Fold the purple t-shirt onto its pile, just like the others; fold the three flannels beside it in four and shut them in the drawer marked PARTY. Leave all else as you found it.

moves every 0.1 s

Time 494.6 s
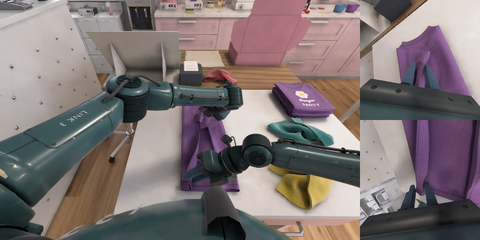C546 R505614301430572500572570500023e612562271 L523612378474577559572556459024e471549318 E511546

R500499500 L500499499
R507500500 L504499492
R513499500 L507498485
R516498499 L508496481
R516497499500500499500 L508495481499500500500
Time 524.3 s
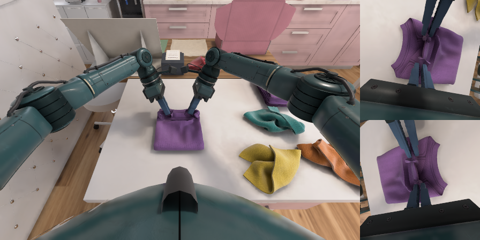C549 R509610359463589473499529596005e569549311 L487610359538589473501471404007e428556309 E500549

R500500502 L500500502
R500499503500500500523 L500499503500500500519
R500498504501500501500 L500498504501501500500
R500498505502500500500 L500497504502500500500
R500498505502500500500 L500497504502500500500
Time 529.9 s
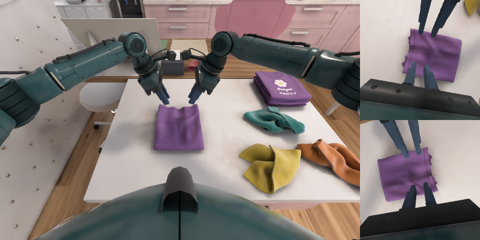C549 R509595360462593500499500600020e585539309 L487594360537593501501500400020e414549307 E500549

R502499497 L501500498499497501504
R504499494 L503501496498493502510
R506498493 L504501494497491502500
R507499493500500500503 L504501494497491502506
R507499492 L504501494497490502500
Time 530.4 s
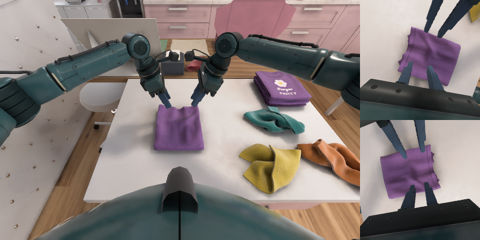C549 R512594357462593500499500600023e588538307 L488594358535594502513497401036e414549307 E500549

R508499491 L504501493497488503508
R509498490 L505502492497487503500
R510498489 L505503493496487503509
R511498489 L505503492496486504500
R512498489499500499503 L505503492496486504510
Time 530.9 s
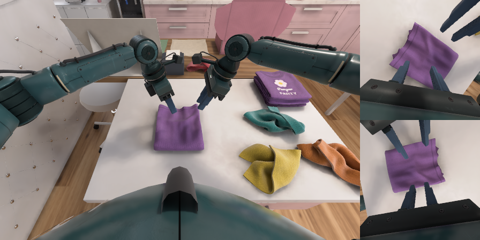C549 R517593351462593500499500600023e595538303 L491596353527596504540492409057e415549307 E500549

R513498488 L505503492496485504500
R512498488500500500500e513495492 L505504492495484504510
R513498489 L505504492495484504500
R514498488500500500503 L505505492496484504510
R515498488 L505505492496483504500
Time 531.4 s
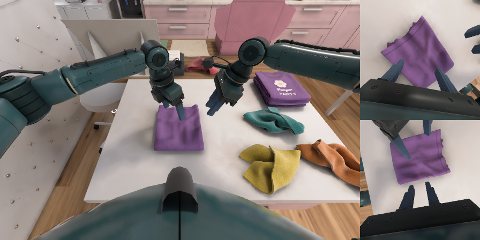C549 R525593345463593500499500600029e603537298 L494599349519598503566489426081e419549309 E500549

R515497489 L504505493495483504510
R515497489 L504505493495483504500e507497503
R515497489500500500503 L504505493496483504505e507498503
R515497489 L504505494497483504500
R515498490 L503505494498484504504
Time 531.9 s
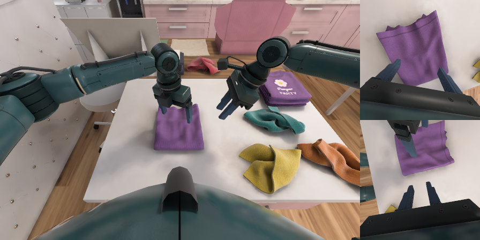C549 R533590339463593500499500600032e611536292 L496600345512599501587490452099e423548310 E500549

R515499490 L502506495499484504500
R516498491499500500504e512497487 L503506495499484503503
R515498492e511494488 L503506495499485503500
R514498492e510497488 L503506496499487503503
R513498492 L502507496499487503500
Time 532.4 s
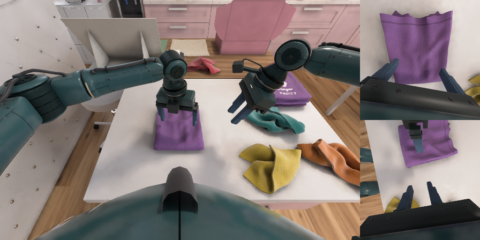C549 R541589334462593500499500600036e617535285 L497604343505600501598495478105e426549310 E500549

R513498494500500500503 L501506497499488503503
R512499494 L501506497499489503500
R511499494 L502505498499490502500
R510499495 L501505498499491502500
R508499496 L500504498500492502500
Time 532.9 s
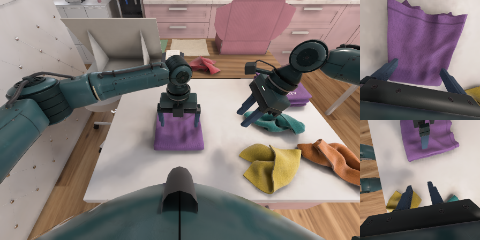C549 R547588331462593500499500600039e622535279 L498607342500600500600500498108e429551311 E500549

R505499498 L500505499500495501500
L501507500
L501511500
L500513500
L500513500
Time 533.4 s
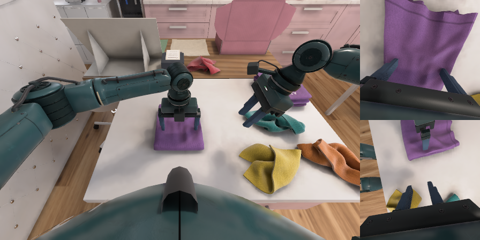C549 R548588331462593499499500600039e622535278 L498612341500600500600500501108e430553310 E500549

L500512500
L500510500
L500509500
hold
hold
